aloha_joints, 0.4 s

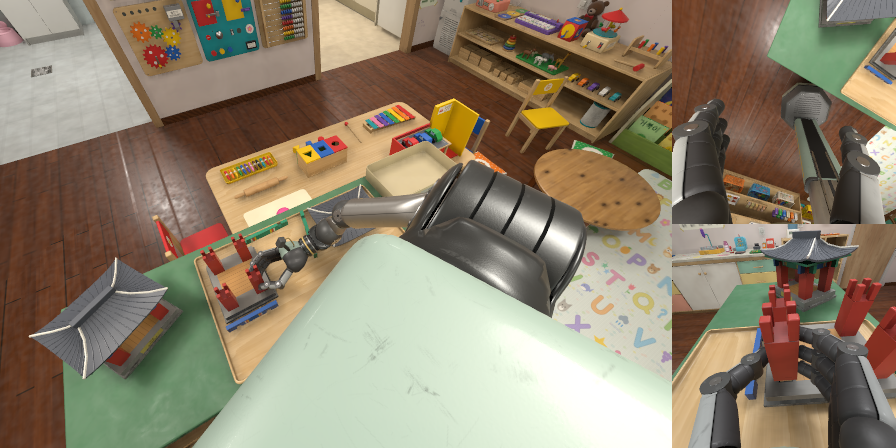R joints 5 49 -35 75 -35 37 104, 474 -235 94, 41 85 -32, 90 -43 2, 26, tips 0 -23 144, 23 21 146, 0 21 146, -23 20 146. L joints -28 133 38 132 -64 27 -107, 404 269 443, 0 0 -100, 0 -100 0, 126, tips 0 76 145, 23 -74 147, 0 -74 147, -23 -74 147. Torso joints 876. Base. Head -55 53. Camera 96 -61 834, 34 -49 -80, -82 -57 0
[-0.496, 2.329, 0.659, 2.303, -1.111, 0.476, -1.866, 1.00, 0.000, 0.076, 0.145, 0.023, -0.074, 0.147, 0.000, -0.074, 0.147, -0.023, -0.074, 0.147, 0.084, 0.863, -0.606, 1.311, -0.616, 0.646, 1.816, 0.21, 0.000, -0.023, 0.144, 0.023, 0.021, 0.146, 0.000, 0.021, 0.146, -0.023, 0.020, 0.146, 0.876, 0.000, 0.000, 0.000, -0.960, 0.931]

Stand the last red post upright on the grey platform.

[-0.496, 2.329, 0.659, 2.303, -1.111, 0.476, -1.866, 1.00, 0.000, 0.076, 0.145, 0.023, -0.074, 0.147, 0.000, -0.074, 0.147, -0.023, -0.074, 0.147, 0.104, 0.844, -0.629, 1.264, -0.621, 0.661, 1.793, 0.09, 0.000, -0.002, 0.136, 0.023, 0.009, 0.143, 0.000, 0.009, 0.143, -0.023, 0.008, 0.143, 0.876, 0.000, 0.000, 0.000, -0.959, 0.931]
